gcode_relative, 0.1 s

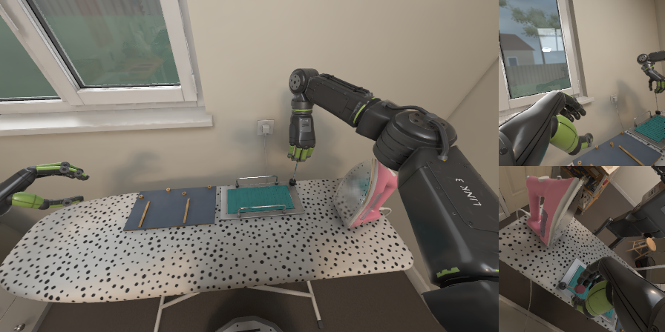R 574 -226 1042, 30 0 -95, -95 -2 -30, 24, tips 15 27 124, 21 66 125, 4 67 125, -13 65 122, -27 67 110. L 427 373 1096, 37 -68 -63, -79 14 -60, 36, tips 15 -22 124, 21 -73 126, 4 -72 125, -13 -73 121, -28 -75 109. Base. Head -6 43. Camera 105 -6 1432, 73 -7 -68, -10 -100 0

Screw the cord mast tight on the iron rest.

T1 G91 G1 X0.0 Y0.0 Z0.0 A0.0 B0.0 C0.0 S15.6
T1 M100 (thumb) 0.2 1.4 -0.1
T1 M100 (index) 0.0 -1.0 0.0
T1 M100 (ring) 0.0 -4.0 0.1
T1 M100 (little) -0.1 -5.1 0.0
T2 G91 G1 X0.0 Y0.0 Z0.0 A0.0 B0.0 C0.0 S35.9
